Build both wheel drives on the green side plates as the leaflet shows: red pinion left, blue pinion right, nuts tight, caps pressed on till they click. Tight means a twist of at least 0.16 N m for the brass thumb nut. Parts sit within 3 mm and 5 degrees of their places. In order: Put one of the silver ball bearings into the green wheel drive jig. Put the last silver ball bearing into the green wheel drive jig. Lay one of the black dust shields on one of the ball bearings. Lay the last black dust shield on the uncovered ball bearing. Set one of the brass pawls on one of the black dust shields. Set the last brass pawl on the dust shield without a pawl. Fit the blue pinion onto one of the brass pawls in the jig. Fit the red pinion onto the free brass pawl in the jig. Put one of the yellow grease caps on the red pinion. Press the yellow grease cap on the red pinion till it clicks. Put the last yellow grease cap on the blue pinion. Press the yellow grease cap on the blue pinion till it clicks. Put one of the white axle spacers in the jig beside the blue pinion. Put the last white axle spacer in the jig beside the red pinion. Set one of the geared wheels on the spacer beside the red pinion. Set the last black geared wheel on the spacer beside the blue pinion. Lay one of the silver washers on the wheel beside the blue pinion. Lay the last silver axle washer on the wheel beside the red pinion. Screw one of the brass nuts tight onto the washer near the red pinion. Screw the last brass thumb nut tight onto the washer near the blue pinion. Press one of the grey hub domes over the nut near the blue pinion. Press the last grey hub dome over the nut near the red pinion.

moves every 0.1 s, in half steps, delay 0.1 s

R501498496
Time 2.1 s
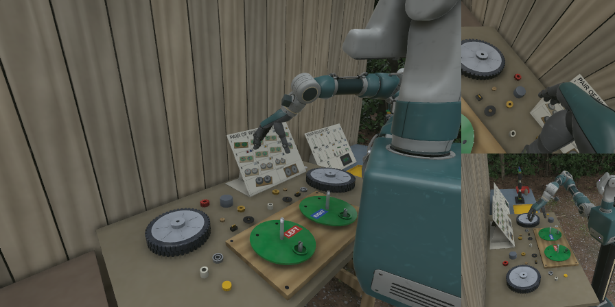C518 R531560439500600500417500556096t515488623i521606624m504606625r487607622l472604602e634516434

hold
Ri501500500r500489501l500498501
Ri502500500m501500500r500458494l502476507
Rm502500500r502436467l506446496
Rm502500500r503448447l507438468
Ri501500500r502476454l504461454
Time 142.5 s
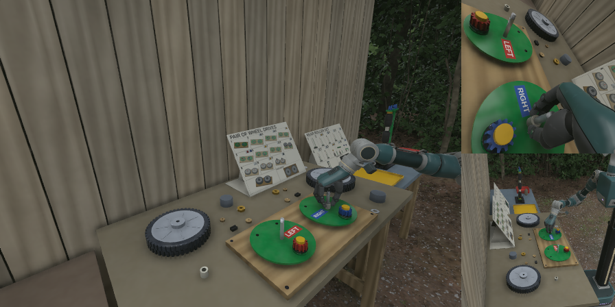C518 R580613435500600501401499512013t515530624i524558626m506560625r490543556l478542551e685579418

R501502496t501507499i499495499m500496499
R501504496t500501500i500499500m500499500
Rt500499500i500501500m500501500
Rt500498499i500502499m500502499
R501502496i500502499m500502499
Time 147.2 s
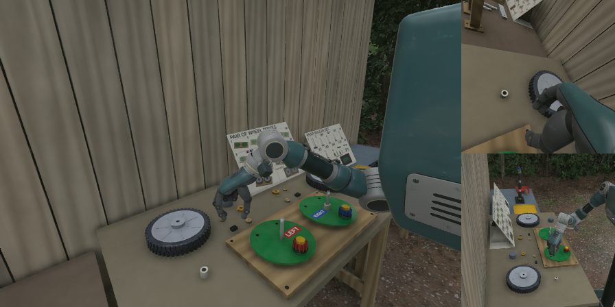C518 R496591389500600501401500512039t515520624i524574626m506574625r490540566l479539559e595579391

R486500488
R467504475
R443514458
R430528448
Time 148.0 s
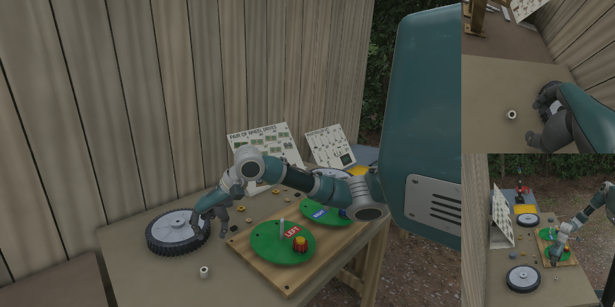C518 R479600377500600501401500512039t515520624i524574626m506574625r490540566l479539559e580582383

R482574483
R493552491
R498526498
hold
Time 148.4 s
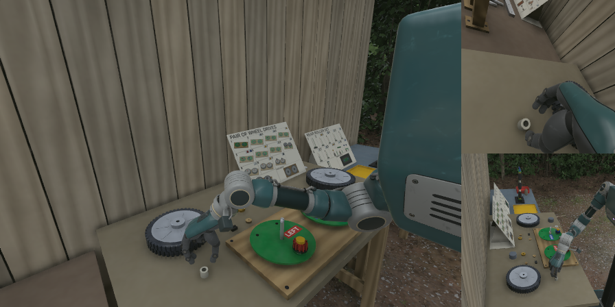C518 R474614374500600501401500512039t515520624i524574626m506574625r490540566l479539559e579584377

hold
hold
R502514498t500502500i500496500m500497500
R502530498t500505500i500494500m500495500
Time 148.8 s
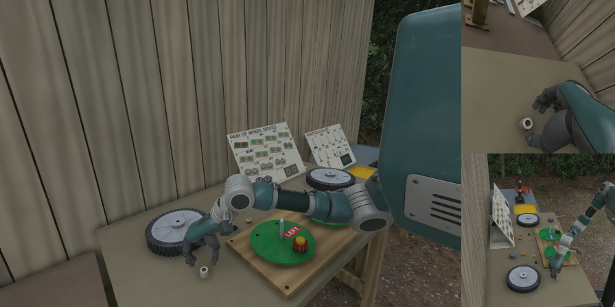C518 R474615374500600501401500512039t515520624i524574626m506574625r490540566l479539559e580584377

R502538498i500494500m500495500
R500530498t500504500i500494500m500495500
R500520498t500504500i500494500m500495500
Ri500494500m500495500
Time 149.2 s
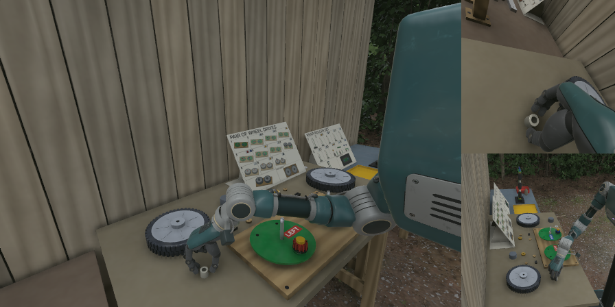C518 R474622374500600500401500512026t515525624i524565626m506567625r490540566l479539559e581585376

Rt500504500i500494500m500495500
Rt500504500i500494500m500495500
Rt500504500i500494500m500495500
Rt500499500i500498500m500494500
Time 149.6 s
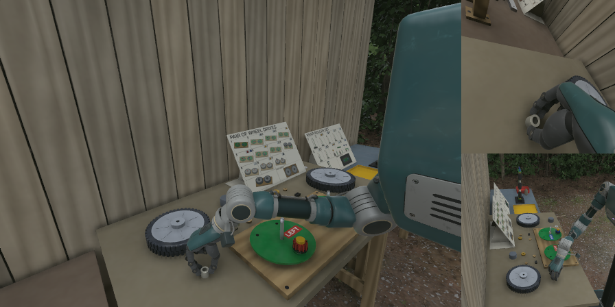C518 R474622374500600501401500512017t515529625i524560626m506561626r490540566l479539559e581585376

Rt500499500i499499499m500494500
Rt500505499i499496499m500499499
Rt501512497i499494498m500499498r500500498l500501499
R500498498t501515496i499493498m500498498r500500497l501500497
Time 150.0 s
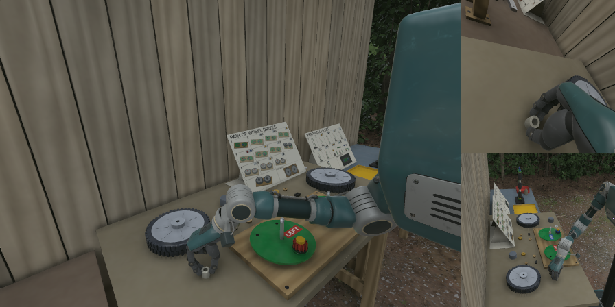C518 R474622374500600501401500512016t515527625i524558626m506558626r490540566l479539559e581585376

R502482498t501513497
R506460499m499495498r500500497l501501497
R518432504i498492498r500500497l501501497
R535416513t502511497
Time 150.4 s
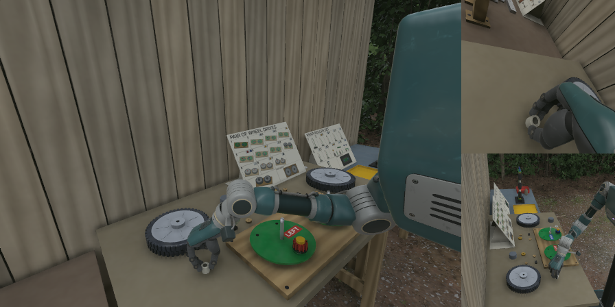C518 R476615374500600501401500512014t514530624i524558626m506559625r490540562l479540555e581585378

R558412522t502512497i498492497r500500497l500500498
R575422528t503513497i498491497m500494498l500500498
R588436534t503515496i498490496m500494497r500501497l500500498
R596446537l500501498
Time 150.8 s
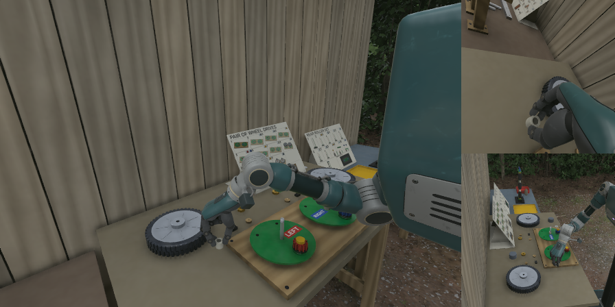C518 R490599380499600501401499512014t515529624i524558626m506558625r490540559l479540553e591583384

R600456538r500501498
R602464538m500495498r500501498
R603474540
R605480541r500501499l500501499
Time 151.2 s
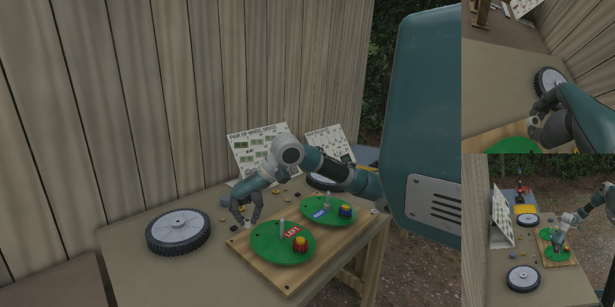C518 R510592388499600501401499512014t515529624i524558626m506558625r490542556l478541551e609579390

R603490540
R594496537
R571506528
R546512516
